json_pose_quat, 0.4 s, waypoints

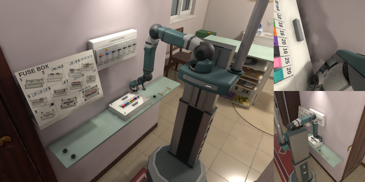R 57 -519 81, -31 -22 -93, 46 -89 6, 13, tips 15 26 125, 16 65 126, 6 43 74. Base. Camera 1018 341 936, -63 -54 -56, -66 75 3
{"arm": {"position": [0.057, -0.519, 0.081], "rotation": [0.073, 0.954, 0.228, -0.178], "gripper": 0.013, "thumb": [0.015, 0.026, 0.125], "index": [0.016, 0.065, 0.126], "middle": [0.006, 0.043, 0.074]}, "base": [0.000, 0.000, 0.000]}

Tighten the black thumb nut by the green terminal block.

{"arm": {"rotation": [0.073, 0.955, 0.228, -0.177], "gripper": 0.000, "thumb": [0.017, 0.052, 0.116], "index": [0.019, 0.039, 0.116], "middle": [0.006, 0.043, 0.069]}}
